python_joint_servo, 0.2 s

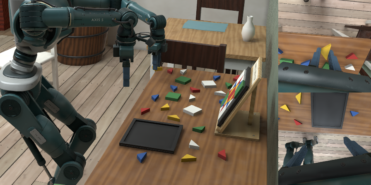R joints -15 111 16 106 110 -84 20, 386 -429 220, 0 0 -100, 0 -100 0, 110. L joints 85 16 -93 73 -94 84 -148, 533 56 73, 1 -1 -100, 43 90 0, 24. Torso joints 365. Base. Camera 363 -1884 818, 4 91 -41, 100 -4 2
right.servo_j([-0.256, 1.946, 0.274, 1.845, 1.920, -1.474, 0.356])
right.gripper.move(0.110)
left.servo_j([1.482, 0.281, -1.623, 1.270, -1.634, 1.463, -2.591])
left.gripper.move(0.024)
torso.move(0.365)
base.move(0.000, 0.000, 0.000)

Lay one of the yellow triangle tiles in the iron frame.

right.servo_j([-0.261, 1.947, 0.275, 1.842, 1.921, -1.472, 0.353])
left.servo_j([1.481, 0.277, -1.623, 1.264, -1.633, 1.464, -2.594])
left.gripper.move(0.019)
base.move(0.001, 0.000, -0.003)
